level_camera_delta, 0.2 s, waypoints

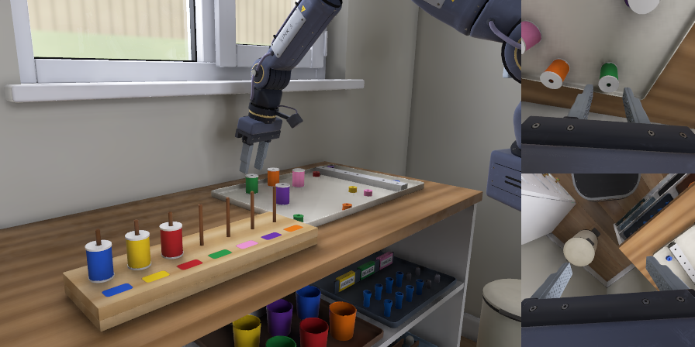R 602 -3 954, 0 100 0, -100 0 -8, 110. L -22 217 996, -20 97 16, -63 0 -77, 44. Base. Camera 289, 0 23 97, 100 0 0

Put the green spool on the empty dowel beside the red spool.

R500500500 L499520499500500500500 B500500500
